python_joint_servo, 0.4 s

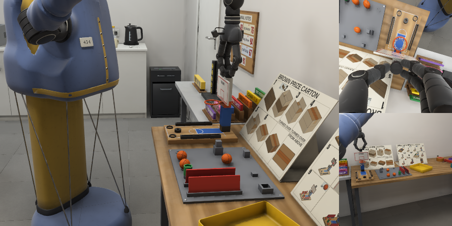R joints 123 8 -115 89 -71 32 29, 789 77 271, 1 -2 -100, -77 64 -2, 24, tips 0 -24 177, 15 22 177, -15 23 178. Torso joints 607. Base. Camera 1294 -1224 534, -49 82 -31, 86 52 2
arm.servo_j([2.149, 0.141, -2.014, 1.556, -1.245, 0.556, 0.498])
arm.gripper.move(0.024)
arm.move_thumb(0.000, -0.024, 0.177)
arm.move_index(0.015, 0.022, 0.177)
arm.move_middle(-0.015, 0.023, 0.178)
torso.move(0.607)
base.move(0.000, 0.000, 0.000)

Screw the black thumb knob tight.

arm.servo_j([2.086, 0.163, -1.920, 1.544, -1.347, 0.496, 1.270])
arm.gripper.move(0.009)
arm.move_thumb(0.000, -0.021, 0.175)
arm.move_index(0.015, 0.020, 0.177)
arm.move_middle(-0.015, 0.020, 0.177)
